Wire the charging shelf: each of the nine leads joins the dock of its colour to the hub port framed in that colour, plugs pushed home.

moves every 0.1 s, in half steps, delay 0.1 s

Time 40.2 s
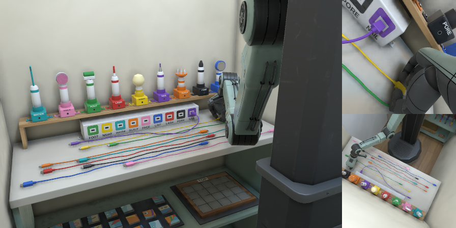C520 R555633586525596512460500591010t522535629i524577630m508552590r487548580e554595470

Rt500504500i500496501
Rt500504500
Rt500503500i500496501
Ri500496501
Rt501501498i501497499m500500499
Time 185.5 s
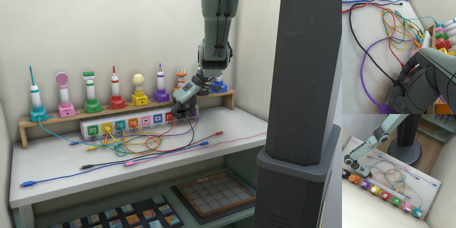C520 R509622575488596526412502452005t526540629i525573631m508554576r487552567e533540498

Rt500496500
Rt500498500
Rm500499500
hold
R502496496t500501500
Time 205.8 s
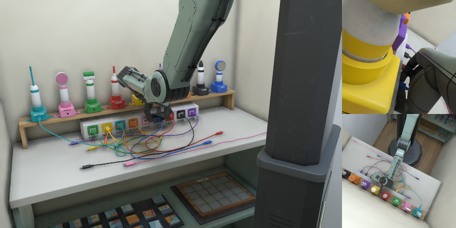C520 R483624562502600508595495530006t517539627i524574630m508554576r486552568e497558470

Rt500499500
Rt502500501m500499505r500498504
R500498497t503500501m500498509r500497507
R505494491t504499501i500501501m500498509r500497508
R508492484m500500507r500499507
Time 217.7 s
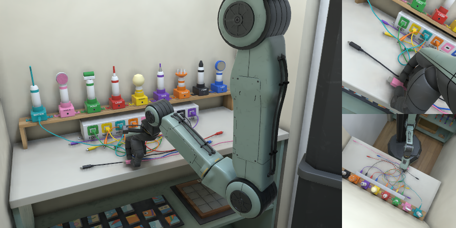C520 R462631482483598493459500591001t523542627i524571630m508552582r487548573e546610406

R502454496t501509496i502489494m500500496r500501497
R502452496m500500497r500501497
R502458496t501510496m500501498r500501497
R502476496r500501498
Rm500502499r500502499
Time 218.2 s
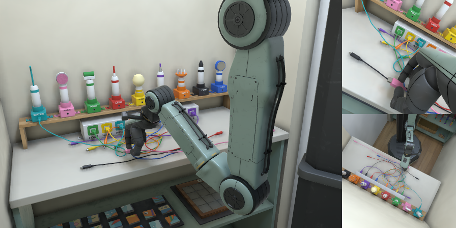C520 R463620481483598493459500591002t522541627i524571630m508552576r487550569e542610410

R500498500
hold
hold
hold
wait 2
R504496509500508503500
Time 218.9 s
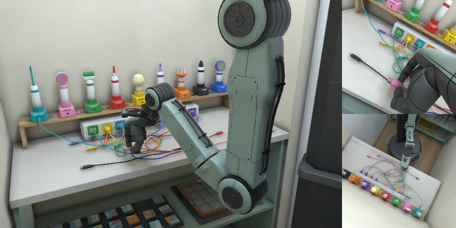C520 R463619481483598492459500591003t522541627i524571630m508554575r486552568e542610410

R512490519500518507500
R521484527500528510500
R527480535501534514500
R528476544501540517500
R531472550502546519500
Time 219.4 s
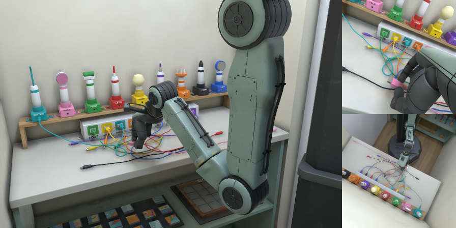C520 R466616487474597497478497597003t522541627i524571630m508554575r486552568e542610410

R530468555503548518500t502512495i502488494
R527468562502548516500t503515493i503486492
R521470570500550513500t503517492i503483491
R514474580499550508500t503519490i504481489
R504482588498548504500t503521489i501479487
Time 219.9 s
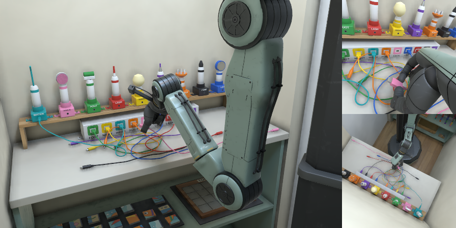C520 R474607504460591513524497597002t522541627i528570631m508554575r486552568e538610415

R496492594494548499500t505523487i498478485
R491504593490548493500
R488514590487546490500t506523488
R488526577485542487500
R493536563483540485500
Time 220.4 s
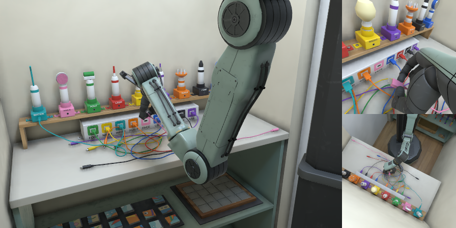C520 R473606530470593522564503576001t521542627i525570631m508554575r486552568e519604437

R499546548482538486500
R504554535481536485500
R504554532482532486500
R501548534486526488500
R497534535491518492500
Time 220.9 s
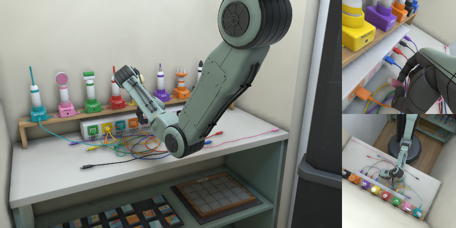C520 R474618542488598513586504551001t521542627i525571631m508554575r486552568e506593455

R492514532495508496500
R490502523
Rt506521489i503478485
Rt506518491i503481488m500500499r500500499
Rt505514494i501485491m500501498r500501498
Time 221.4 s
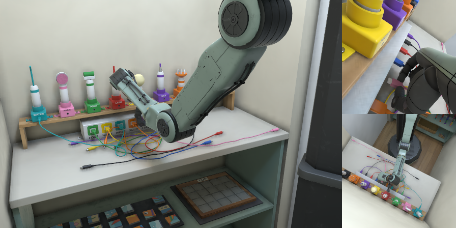C520 R473624550494600508591502540001t521542627i526570631m508554575r486552568e501587462

Rt504509497i501489494
Rt503510496
R502500493m500499501r500499501
R508500481
R514492469503494500500
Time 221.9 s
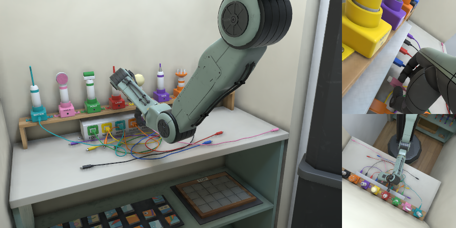C520 R473624549494600508591502541003t524541628i524570631m508555574r487553566e501587462

R519478465508482501500
R521466469511470501500t501512494i502488493m500500501
R523456477510460500500t502515493i503486492
R531460484506454498500t502517491i504484490
R541476484498452497500t502520490i504482489
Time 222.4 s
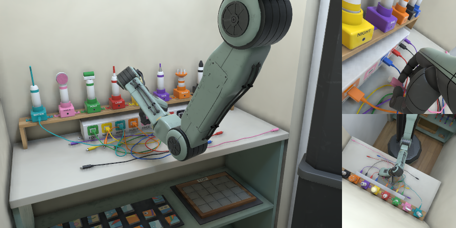C520 R478617541491599513580499559002t524541628i524570631m508554575r487552567e510597450

R547490482491452495500t503522488i503479486
R549500482490454493500t504523487i501477484
R551508481491454492500i505477485
R553514480493452490500
R553524480497454490500
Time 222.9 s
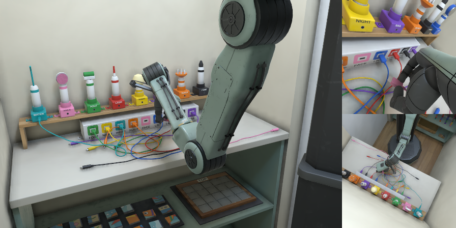C520 R489614536492600504550501587002t524541627i524570630m508554576r487552567e522603442

R550542479500460490500
R539556482500470493500
R521560491499484496500
R508554497500494497500
R502542499t503522488i505478486
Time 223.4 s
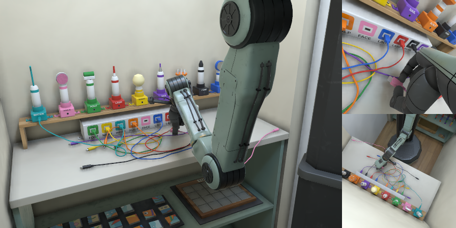C520 R503627531500600500514500599002t524542627i524570630m508554576r487552567e533608430

R500528500t502512495i503487494
R500512500t500501500i500498500
Rt500499500i499500500
Ri499501499
Rt500500499
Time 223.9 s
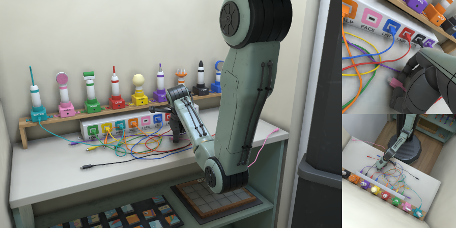C520 R503633531500600500514500599004t523539628i524571631m508554576r487552567e534608427

Ri500501499
Rt500496501i499504500
Rt500492502i499509500m500499506r500498505
Rt499491502m500498509r500496508
Rt499496500m500498509r500498509
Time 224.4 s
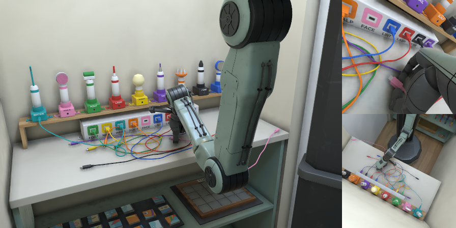C520 R503633531500600500514500599009t523537628i524575630m508554576r487552567e534608427

Rt499501499i500501500m500500507r500499507
Ri500499500m500500505
Rr500500503
hold
hold
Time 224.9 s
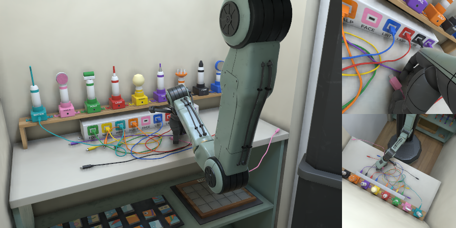C520 R503633531500600500514500599015t522532628i523580630m508552588r487548578e534608427

hold
Rm500500501
hold
R500492500t500502500i500497500
R500474500i500498500
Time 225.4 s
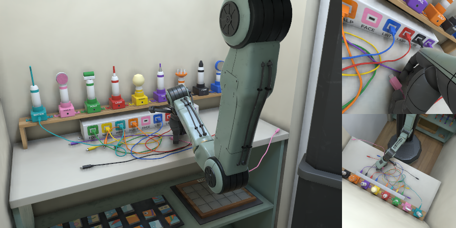C520 R503633531500600500514500599014t522533628i523580630m508552590r487549580e534608427

R506460498500500507500t501508498i502492497m500500497r500500498
R521458494503498518500t500501500i500499500m500501500r500499500
R530468492504498525500t500503499i500496499m500500499r500500499
R528480497503500523500t499498502i499503502m500500502r500500501
R520490500501502517500t500499501
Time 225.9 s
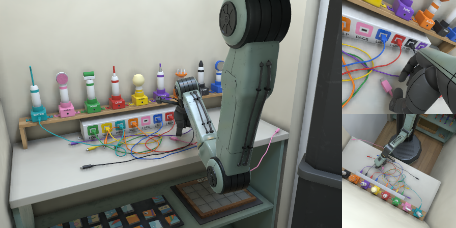C520 R506624530489599502513500599008t523537628i524575630m508552589r487548579e536609426

hold
Rt500499500
hold
hold
R490504500500514500500
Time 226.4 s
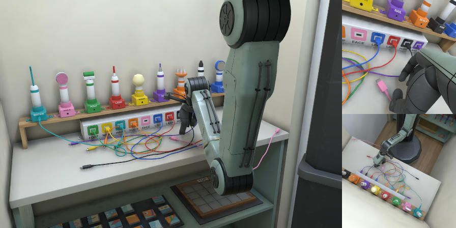C520 R508623530481598502514500599010t522536629i523577631m508552590r487548580e537609425

R480510500500530500500
R479512499502536499500
R480512497502536499500
R486512498500534500500
R489510499500532500500
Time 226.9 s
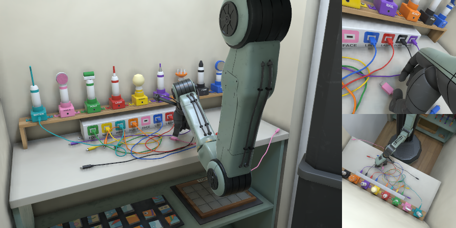C520 R504625530482598507535500594010t522536629i523577631m508552590r487548580e535609425

R490512500500530500500
R492512499500526500500
R494510499500516500500
R497508500
R497508500
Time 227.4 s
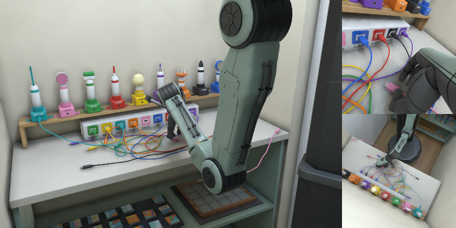C520 R502628530485598512561499580010t522536629i523577631m508552590r487548580e532608427

R499508498
R500514500
R500518500
R500514500
R500510500
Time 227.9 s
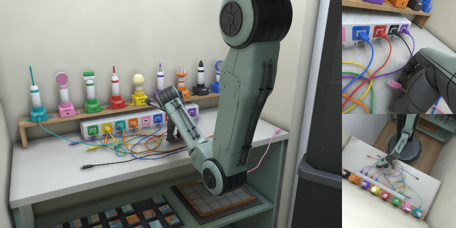C520 R501631530485598512561500580010t522536629i523577631m508552590r487548580e533609426

R500510500
R500510500
R500508500
hold
R500508500t500501501i500498500
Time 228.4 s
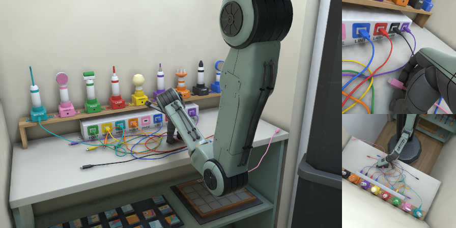C520 R501633530485598512560499580010t522536628i523577630m508552590r487548580e533609426

Rt500505500i501495500
hold
Rt500503501i501495501
Rt500497501i499500500
R500508500499500498500t500506497i501492496m500500498r500500498
Rt502516492i503484491m500499496r500500496
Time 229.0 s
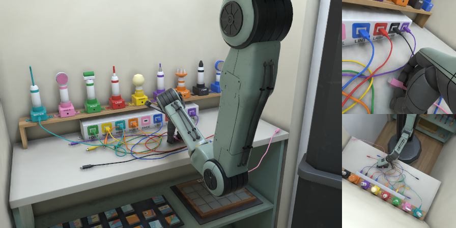C520 R501633530485598512561499580004t523539628i524573631m508552590r487548580e533609426

Rt503523488i505479487
R502504499t503521489m500500496r500500496
R502496499t503523489i504479488m500500496r500500497
R500488500m500500496r500500497
R500478500t503521489i504481489m500500496r500501497
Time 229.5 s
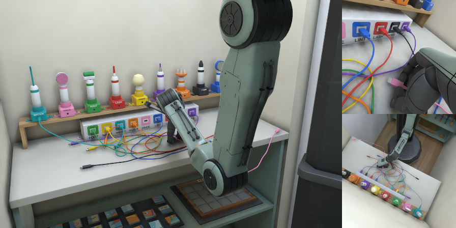C520 R501634530485598512561500580001t522541627i524570629m508552584r487548574e533609426

R500472500t503517491i503484491m500500496r500501497
R502464499t502513494i501487494m500500496r500501497
R500456497t502509496i502491496m500500496r500501497
R502452496m500501497r500501497
R504458495r500501498
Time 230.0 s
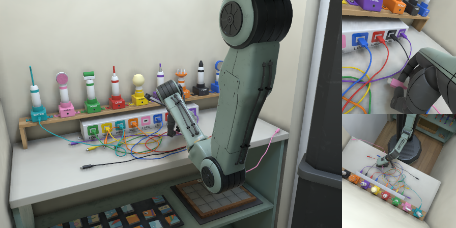C520 R501625530485598512561499580001t522541628i524570630m508552578r487550569e532608428

R502476496
R500492500m500502499r500501499
hold
R500500500
R498500501500502500500
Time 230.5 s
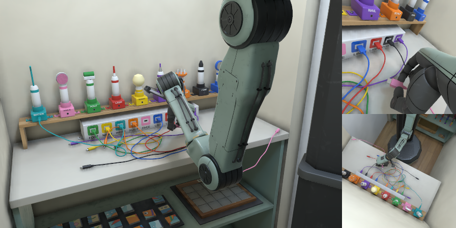C520 R502619529485598512560499580003t522540628i525570630m508554575r486551567e530608430

R489494506500506503500
R477490513501510504500
R466484521502514506500
R454478528502520506500
R442476532502526506500t502511495i501489494r500500501
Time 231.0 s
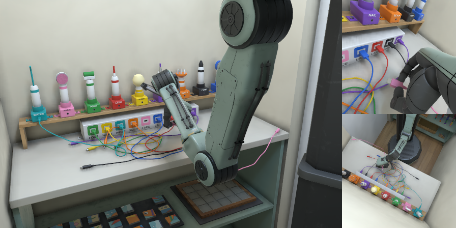C520 R497617532483598514566501575003t522540628i525570630m508554575r486552567e527606435

R432478537505530506500t502514494i502487493
R429486539506534501500t503516492i503485491
R432500537503536498500t503519491i504483490
R449530526496532495500t503521489i504481488
R469556516488526494500t504523487i505479487
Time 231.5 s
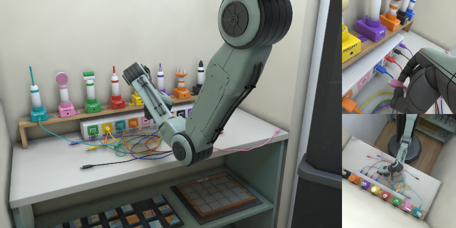C520 R481612541485597522584501555003t522541627i524570630m508554575r486552568e510597450

R481554515485518497500
R485536524489512499500
R488516527
R490504523
R494500512t504521488i504480488
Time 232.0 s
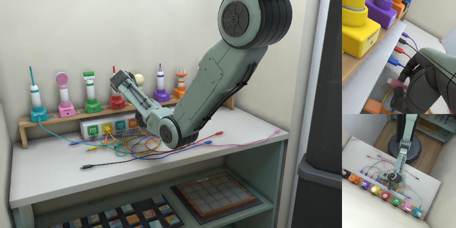C520 R474624548493599515593501537002t522541627i524570630m508554575r486552568e502589459

Rt503517491i503484491m500500499r500501499
R500498500t503513494i503487494m500501498r500501498
Rt502509496i499490495m500500499
hold
Rm500499501r500500501
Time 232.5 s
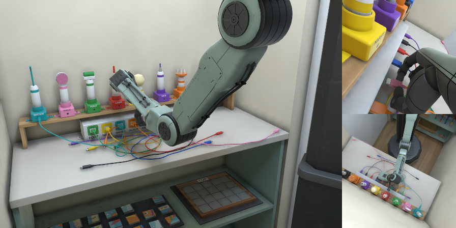C520 R473624550493599515593501537003t522541628i527570630m508555574r486553566e502588460

hold
hold
hold
R499500506500498503500
R497500510501494504500
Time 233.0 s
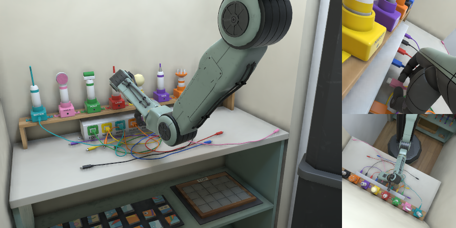C520 R473624550492599515593502537003t523540628i524570630m508554575r486553567e502588460

R497498510
R499500506
R499500506
R499500506
R498498504
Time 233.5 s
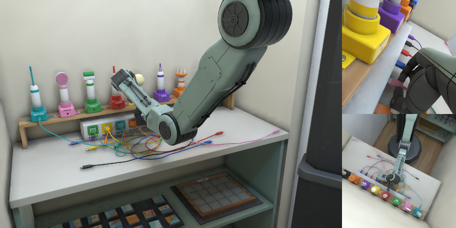C520 R472624552490598515592503540003t523540628i524570630m508554575r486553567e502588461

R496498501
R497500502
R499500506
R499500506
R498500504
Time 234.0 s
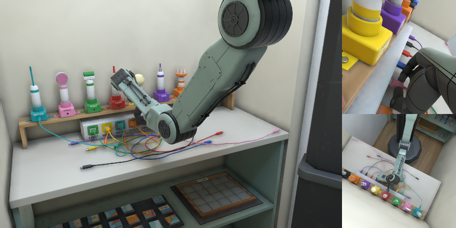C520 R472624553490598515592503540003t523540628i524570630m508554575r486553567e502587462

Rt502513494i502488494m500500501r500499500
Rt503516493i503486492
Rt503518491i503484490
Rt502514494i502487493m500500499
Rt502510495i499489494r500501500
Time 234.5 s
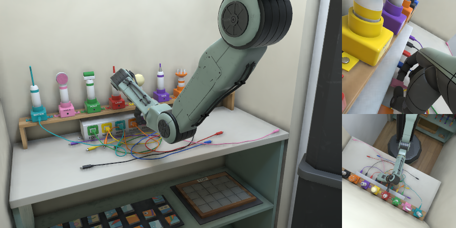C520 R472624553491598515592503539002t523542627i531570630m508554575r486552567e502587462

Rt502513494i497486492
Rt503511495i502489494
Rt503510496i502490495m500500501
Ri501490495r500499500
R497500502501504502500
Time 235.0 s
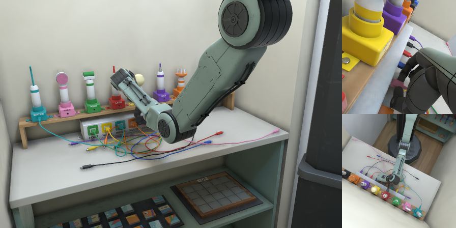C520 R471624553490598515592503540003t523541628i525571630m508554575r486553567e501587462

R494500505504512502500
R492502509504514502500t503511495i502489495
R490502510504512502500t504514494i503487493
R491500514501508502500t504516492i503484491
R492502519t505518491i503482489
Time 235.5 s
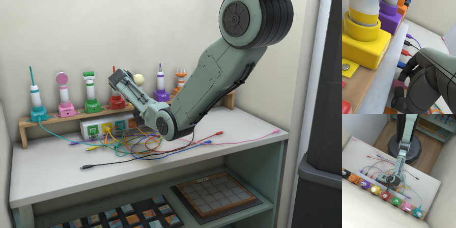C520 R471624554490598519595503531002t521541627i524571630m508554575r486552567e500585463

R492502519t506520489i504480488
R492500516t507522488i505478487
Rt505522488i503478486
R491500514
hold
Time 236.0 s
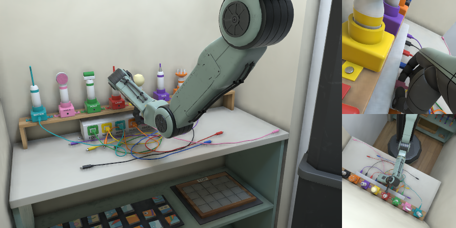C520 R470624555490598518595504530002t519542627i524571630m508554575r486552567e499584465

hold
R495500506t505517492i504483491
R497500502t502506497i501493497
R497500502t500499500i500499500
Ri500500499
Rt500499500i500500499
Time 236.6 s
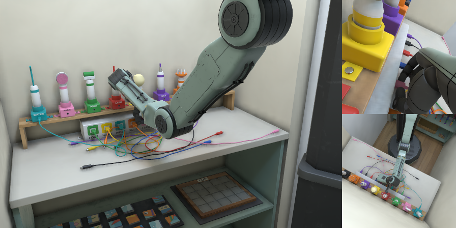C520 R470624555490598519595504530003t518541627i524572630m508554575r486552567e499584464

Rt501499500i500500499
Rt501497500i500502500
Rt501495501i500503500
Rt501494501
Rt502494501
Rt501495500
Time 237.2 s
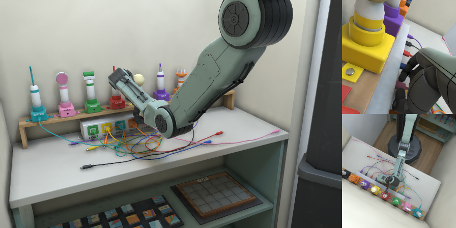C520 R470624556490598518595504530007t518539627i524575630m508554575r486552567e499584465

R496504498
R500500490t501495501
R504494482t500496501i500499500
R509492476t500498500
R512490473t500501501i500501500m500499503r500499503
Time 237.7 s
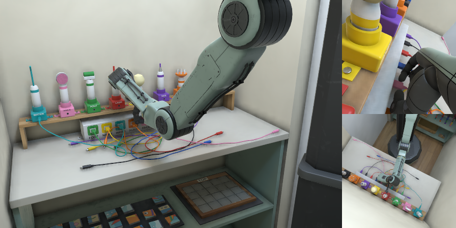C520 R470623554490598518595504530012t520534627i524576630m508554575r486552567e500585464

R514492472t500503500m500499504
R512496476t501502501m500499508r500499506
R506498485t502501501m500499508r500499506
Rm499500507r500499507
Rm499500505r500499506
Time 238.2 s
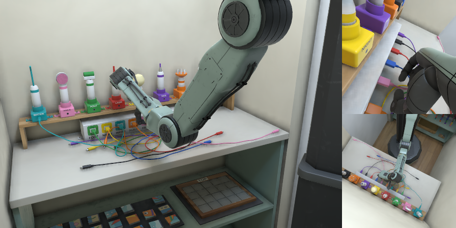C520 R473621547490598519595504530010t520536628i524577630m508553582r486550572e502590459

Rt501500500m500500504r500499504
R500498500t501501500i500499500r500499503
R502482496t501502500r500499501
R501466492503496500500t501507498i501494498m500500498r500500498
R494462489504480502500t501500500i499500500m499500500r500501500
